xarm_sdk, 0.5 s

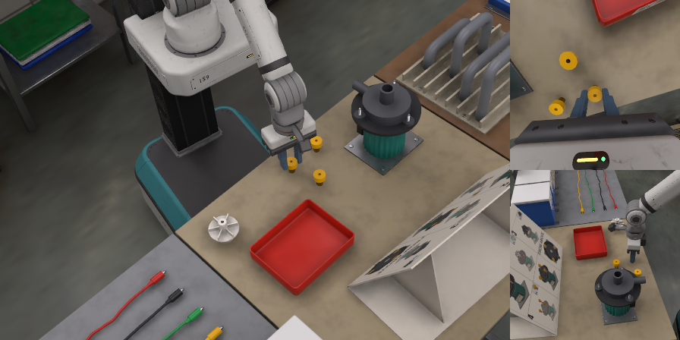R 584 -39 37, 0 0 -100, -8 -100 0, 26. Camera 1514 -575 1368, -56 27 -78, 53 84 -9
arm.set_servo_cartesian([583.5, -39.1, 36.8, 179.9, 0.2, -4.8])
arm.set_gripper_position(202)

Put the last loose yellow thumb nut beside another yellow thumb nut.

arm.set_servo_cartesian([583.4, -38.6, 33.3, 179.9, 0.1, -4.5])
arm.set_gripper_position(325)
